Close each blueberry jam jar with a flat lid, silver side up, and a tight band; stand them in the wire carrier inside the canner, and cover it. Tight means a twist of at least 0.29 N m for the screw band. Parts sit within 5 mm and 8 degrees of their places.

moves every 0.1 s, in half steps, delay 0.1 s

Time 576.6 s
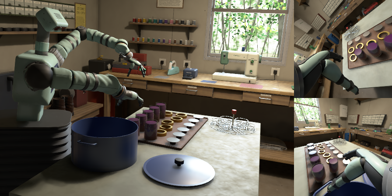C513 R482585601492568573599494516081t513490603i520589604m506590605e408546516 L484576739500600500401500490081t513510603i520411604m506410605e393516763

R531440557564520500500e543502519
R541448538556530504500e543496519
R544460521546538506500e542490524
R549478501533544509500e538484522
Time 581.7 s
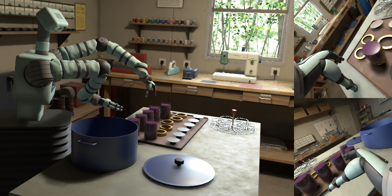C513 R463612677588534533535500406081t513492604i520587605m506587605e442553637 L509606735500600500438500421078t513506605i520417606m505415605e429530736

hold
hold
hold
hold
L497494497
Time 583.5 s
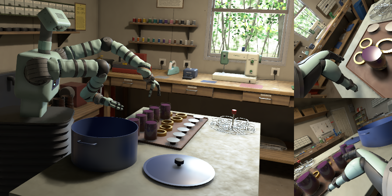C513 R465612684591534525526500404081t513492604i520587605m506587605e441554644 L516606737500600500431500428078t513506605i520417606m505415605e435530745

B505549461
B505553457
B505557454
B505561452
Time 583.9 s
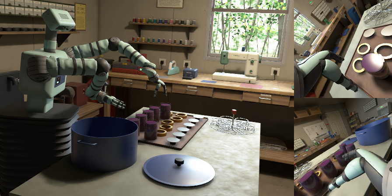C513 R468612692593534513514500401081t513492604i520587605m506587605e439554656 L525606739500600500422500437078t513506605i520417606m505415605e446530757

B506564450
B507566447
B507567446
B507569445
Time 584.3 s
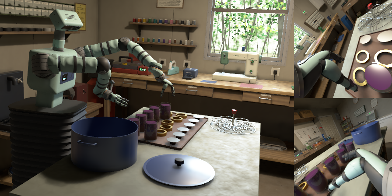C513 R473612703594534498498500400081t513492604i520587605m506587605e439554671 L537606740500600500413500450078t513506605i520417606m505415605e462530770

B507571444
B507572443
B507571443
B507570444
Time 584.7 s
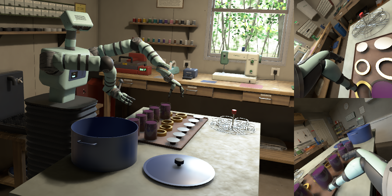C513 R481612714592534481480500402081t513492604i520587605m506587605e442554688 L551606739500600500406500466078t513506605i520417606m505415605e482530781

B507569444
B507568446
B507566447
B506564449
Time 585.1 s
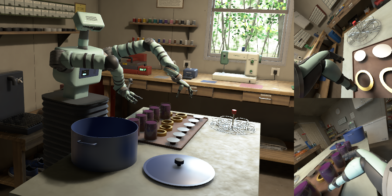C513 R491612722588534466464500407081t513492604i520587605m506587605e448554704 L563606735500600500401500483078t513506605i520417606m505415605e503530789

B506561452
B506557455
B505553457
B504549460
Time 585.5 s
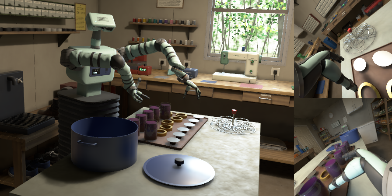C513 R500612729582534453450500413081t513492604i520587605m506587605e455554717 L574606730500600500400500498078t513506605i520417606m505415605e522530792

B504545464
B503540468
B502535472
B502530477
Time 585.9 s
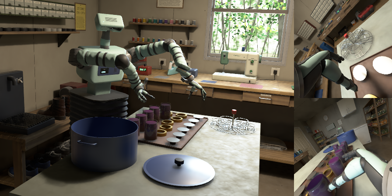C513 R507612732576534445441500419081t513492604i520587605m506587605e461554726 L581606726500600500400500509078t513506605i520417606m505415605e537530793

B502524481
B501518485
B501512490
B501507495
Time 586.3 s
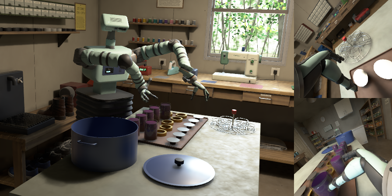C513 R511612733573534441437500422081t513492604i520587605m506587605e465554730 L584606723500600500401499514078t513506605i520417606m505415605e545530793

hold
hold
hold
R498522502 L499514504500498500500
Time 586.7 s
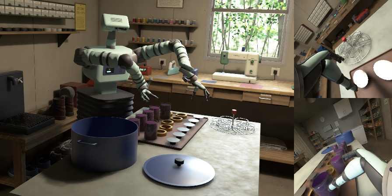C513 R512612733573534440436500423081t513492604i520587605m506587605e466554731 L584606723500600500401500515078t513506605i520417606m505415605e546530793

R501548506 L501536506500496500500
R502564508500498500500e492582500 L502558508500492500500
R502570508e480600492 L502570510500490498500
R497556505e478584493 L500566508500492498500
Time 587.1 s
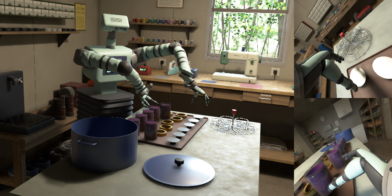C513 R513624735573534441437500423081t513492604i520587605m506587605e466564732 L585617724499600500400499510078t513506605i520417606m505415605e547535791

R495532503e483552496 L497554507500494500500
R497512503e489526496 L497536507500494500500
L497520507
L499506504
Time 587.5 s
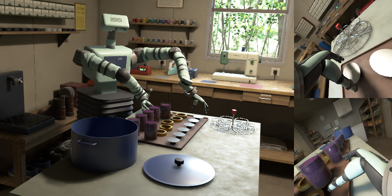C513 R513631735573534441437500422081t513492604i520587605m506587605e463576732 L585628725500600501400500505078t513506605i520417606m505415605e547543788

hold
hold
hold
hold
R503498493500486500500e476528466 L498498500500486498500
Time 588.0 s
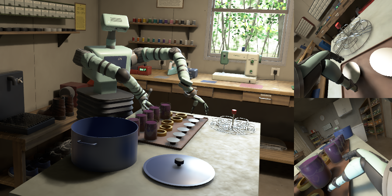C513 R513631735573534441437500422081t513492604i520587605m506587605e463576732 L586629725500600500400500505078t513506605i520417606m505415605e547544788

R509498484500472500500e454548439 L498498500500474498500
R509498474500464498500e450530431 L496498499500476500500
R510496471500458498500e471486443 L496498499500484500500
R510496481500466500500 L497498503500492500500
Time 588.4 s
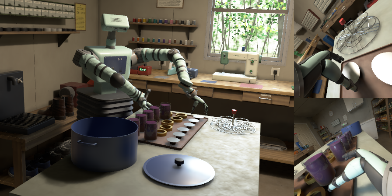C513 R516631731584534458455500411081t513492604i520587605m506587605e456582722 L586629725500600500401500490078t513506605i520417606m505415605e545545785

R506496490500478500500
R502496498
hold
hold
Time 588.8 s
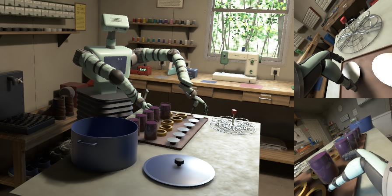C513 R517631729589534470468500405081t513492604i520587605m506587605e455576716 L586629726500600500401500488078t513506605i520417606m505415605e544546785

hold
hold
R498498500
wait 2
L498510500
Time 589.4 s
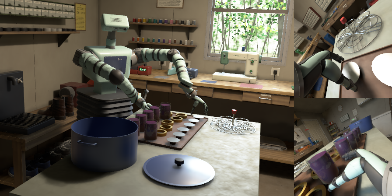C513 R518631729589534470468500405081t513492604i520587605m506587605e455576717 L586629725500600500401500488078t513506605i520417606m505415605e544546785

L498522500
L497522503
L497518503t500498500m500502500
Lt500495500i500504499m500504500
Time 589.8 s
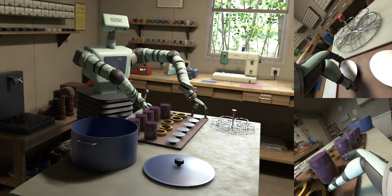C513 R518631729589534470468500405081t513492604i520587605m506587605e455576717 L586634726500600500401500488078t513506605i520417606m505415605e544549784

Li500508499m500505500
Lt500496500m500505500
Lt500496500i501501499m500505500
Lt500499500i500499500m500500499
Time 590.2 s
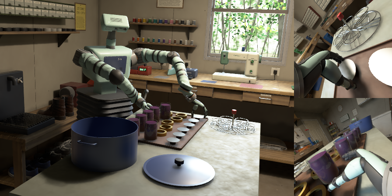C513 R518631729589534470468500405081t513492604i520587605m506587605e455576717 L586635726500600500401500488066t513501605i520424605m505420605e544550784

Lt500496500i500502500m500502500
Lt500499500i500501500m500502500
Lt500498500i500501500m500502500
Lt500497500i500502500m500502500
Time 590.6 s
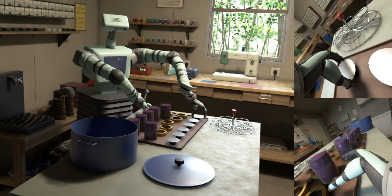C513 R518631729589534470468500405081t513492604i520587605m506587605e455576717 L586635725500600500401500488062t513498605i520424605m505423605e544550784

R500496500 L496494501t500496500i500503500m500502500
R517496494500498500500 L496474501
R538496488 L497448503i500504500m500502500
R548496483 L488422503i500503500
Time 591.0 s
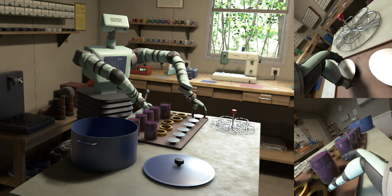C513 R520631729589534470468500405081t513492604i520587605m506587605e455575717 L586633725500600500401500488060t513497605i520425605m505425605e544549784

R551496483 L471406500t500498500
R548496483500500500500 L438412499500498500500i500502500
R538496488 L405430498i500502500m500501500
R519494492 L385454499
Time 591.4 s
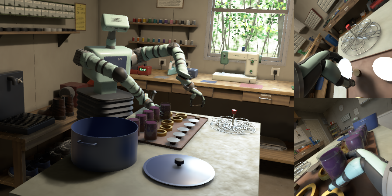C513 R532631725589534470468500405081t513492604i520587605m506587605e459573722 L579615725500600499401500487057t513496605i520427605m505426605e543533787

R503494497 L377472498
L374480497i500501500
L379482498502498502500
Ri501500500 L393484499
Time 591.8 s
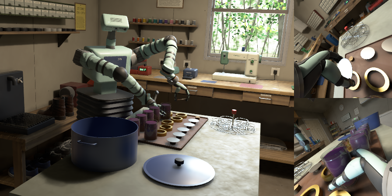C513 R534631724589534470468500405081t513492604i520587605m506587605e460573723 L553608725501600499401501487056t513496605i520428605m505427605e536523784

L412488501
L439492501
L465494499
L484496501
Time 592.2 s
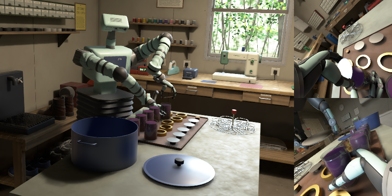C513 R534631724589534470468500405081t513492604i520587605m506587605e460573723 L534606724501600500401501486056t513496605i520428605m505427605e529519779

L494496501
hold
hold
hold
L498498498511500502500
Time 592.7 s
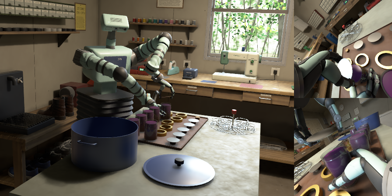C513 R534631724589534470468500405081t513492604i520587605m506587605e460573723 L532606724500600500401500486056t513496605i520428605m505427605e528519779

L499496494519500502500
L500496492525500503500
Ri500499500 L500496492527500502500
L499496494519500502500
